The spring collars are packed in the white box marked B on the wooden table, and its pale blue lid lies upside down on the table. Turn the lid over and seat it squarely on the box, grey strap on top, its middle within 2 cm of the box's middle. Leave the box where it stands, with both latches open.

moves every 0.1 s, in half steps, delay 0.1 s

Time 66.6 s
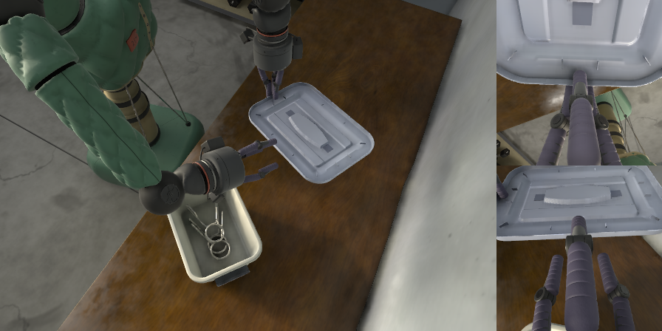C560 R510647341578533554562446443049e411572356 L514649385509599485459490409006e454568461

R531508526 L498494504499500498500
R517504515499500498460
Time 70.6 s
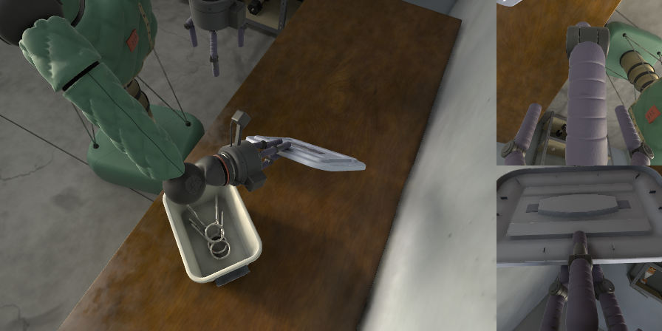C560 R517649346578533553447580528016e416574357 L482622387500600500414500448102e439544463

R436494459524512504500
R420494449523510497500
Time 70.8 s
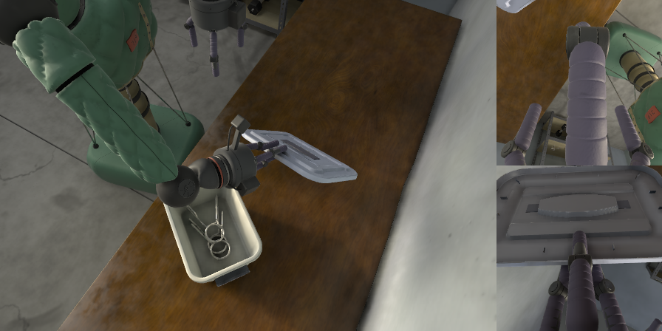C560 R513649343579531553445573540016e413573355 L482622387500600500414500448102e439544463

R407496439526512494500
R402494435531516493500
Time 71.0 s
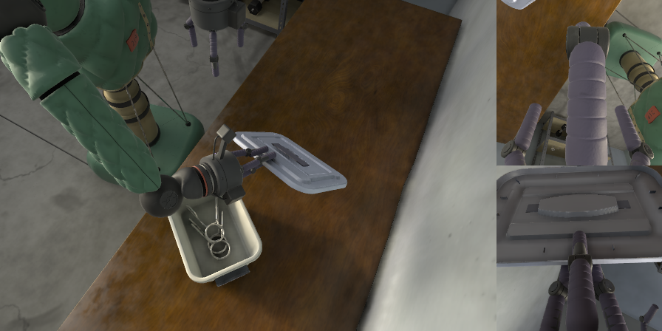C560 R505649338581526552447570547016e409574352 L482622387500600500414500448102e439544463

R399494432533518494500
R398494433535518492500
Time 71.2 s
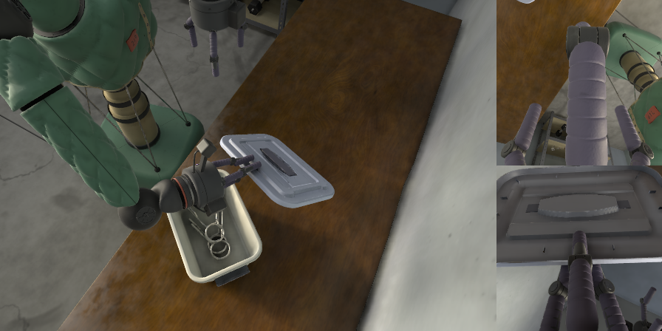C560 R499649333584521551450568554016e406575350 L482622387500600500414500448102e439544463

R396494432535518492500
R395498430533516494500
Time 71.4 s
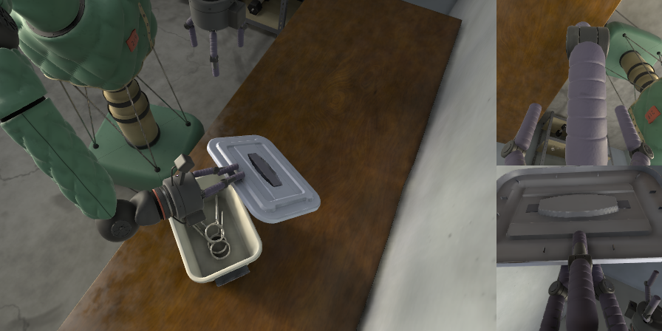C560 R490649327587515548454562563016e401576348 L482622387500600500414500448102e439544463

R394500429529516495500
R395506430525512496500
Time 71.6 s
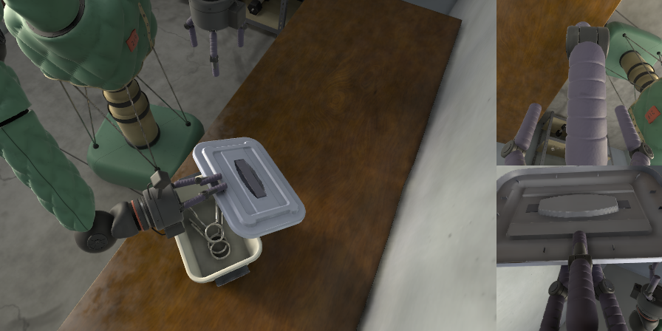C560 R479649320590508544459555573016e393580344 L482622387500600500414500448102e439544463

R406510437517508496500
R421516446
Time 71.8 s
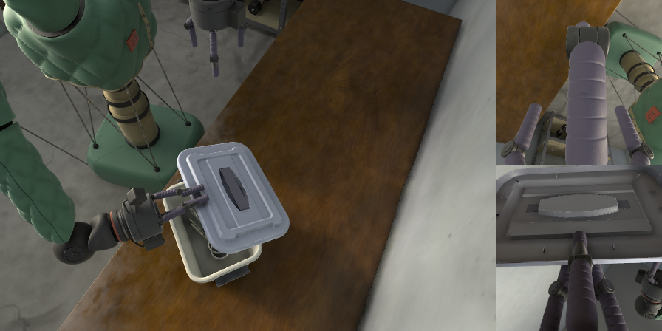C560 R473650315591505542462552577016e390581343 L482622387500600500414500448102e439544463

R446520464
R469522481
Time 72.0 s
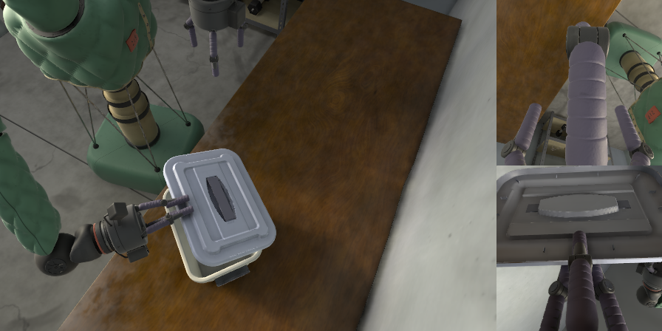C560 R466652310591503541463550578016e387585341 L482622387500600500414500448102e439544463

R488514494
R496504501
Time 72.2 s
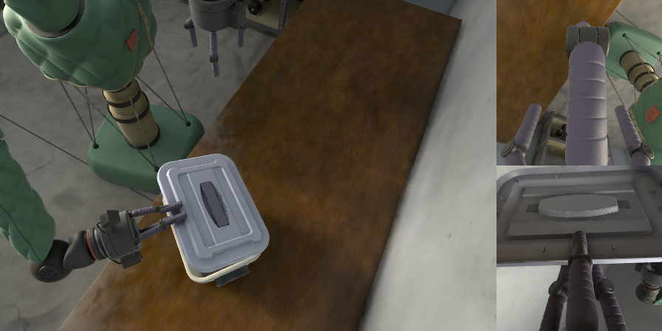C560 R464654309591503541463550578016e385588340 L482622387500600500414500448102e439544463

hold
hold
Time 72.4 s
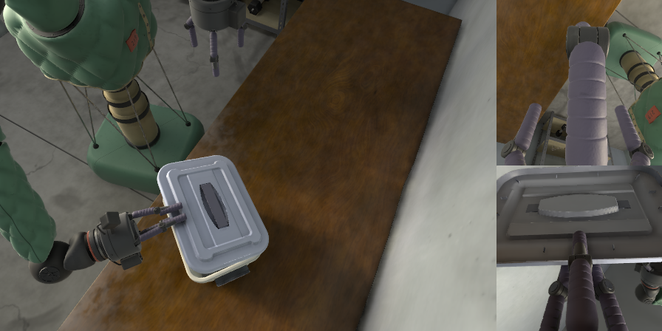C560 R464655309591503541463550578016e385589340 L482622387500600500414500448102e439544463

hold
hold
R498508501499502498500
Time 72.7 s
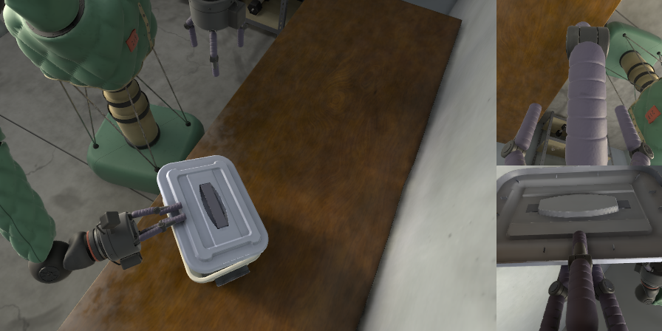C560 R464655309591503541463550578016e385589340 L482622387500600500414500448102e439544463

R500524503
R500540503
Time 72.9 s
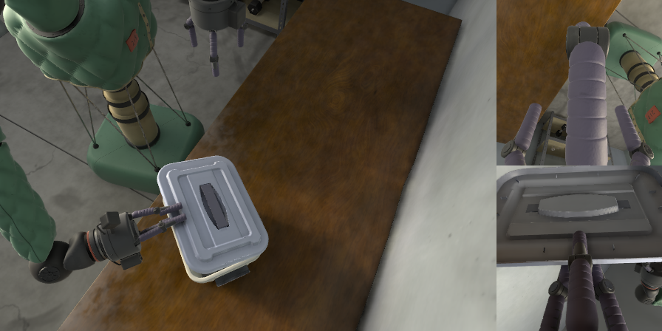C560 R464656308591503541463550578016e385589340 L482622387500600500414500448102e439544463

R500544503500502500500
R498538501
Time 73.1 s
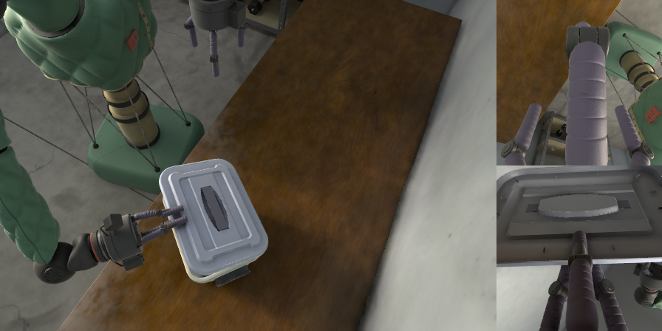C560 R464660308591503541464550578016e385592340 L482622387500600500414500448102e439544463

R498528501
R497520503
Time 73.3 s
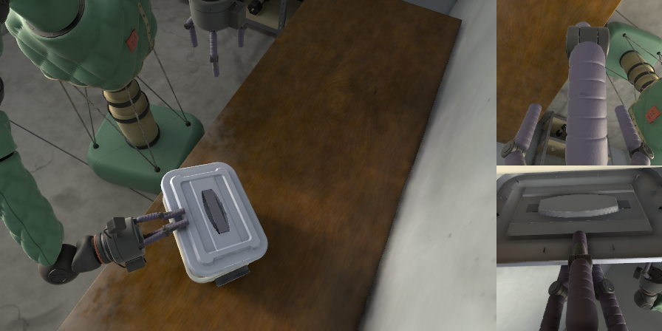C560 R464663308592503540464550579016e385596340 L482622387500600500414500448102e439544463

R494514502
R493508501
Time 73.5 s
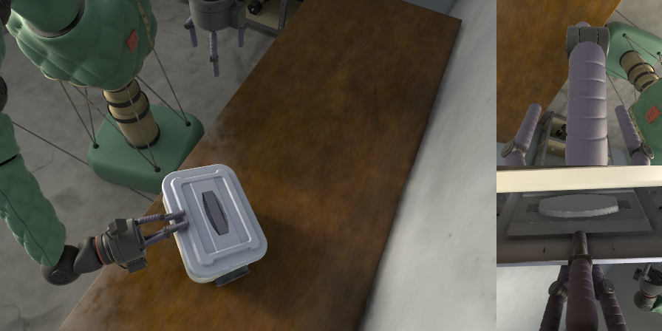C560 R464665308592504540464550579016e385598340 L482622387500600500414500448102e439544463

R490502498500500500528
R492500499498500501500
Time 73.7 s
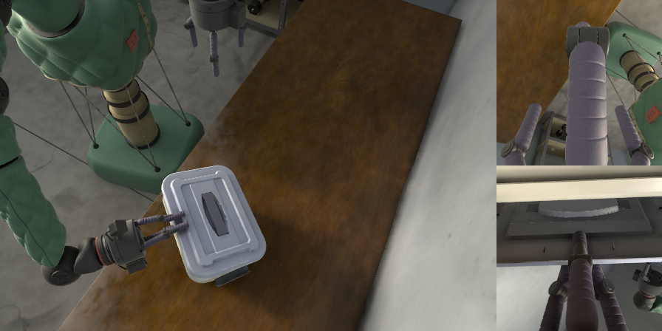C560 R463667308592504540464550579016e385599340 L482622387500600500414500448102e439544463

R490502500
R493510501497500505500
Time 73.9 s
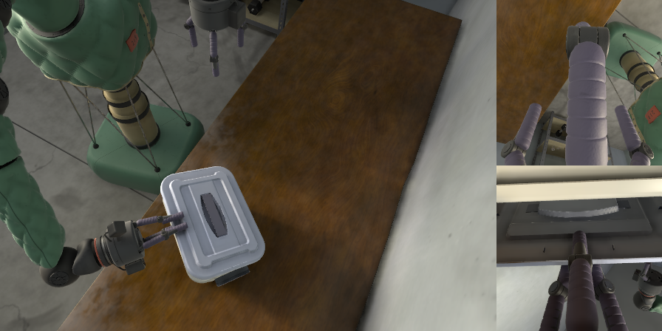C560 R463667308592504540464550578019e385600340 L482622387500600500414500448102e439544463

R493516501496500508500
R492516499494500512500
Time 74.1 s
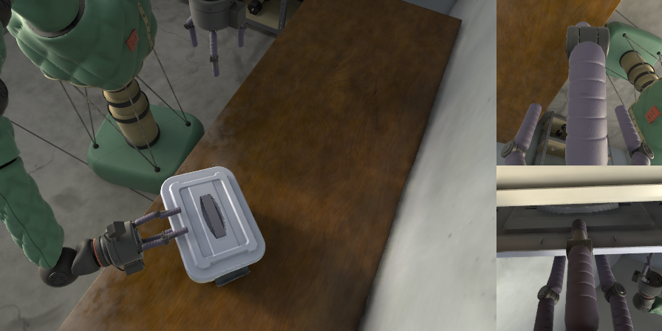C560 R462668307592506540463550578044e385600340 L482622387500600500414500448102e439544463

R486514498494500515500
R481508495491500518500
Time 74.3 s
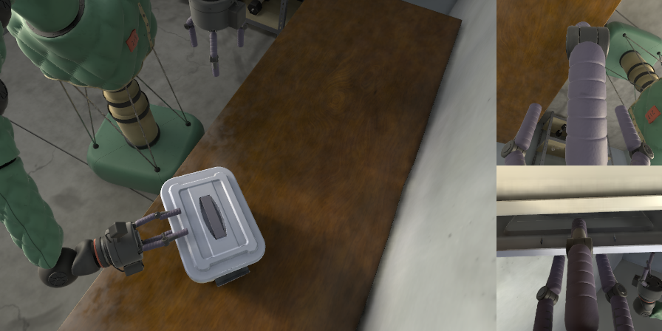C560 R462670307591509540461550577044e384600340 L482622387500600500414500448102e439544463

R477502493491500520500
R472498491491500520500
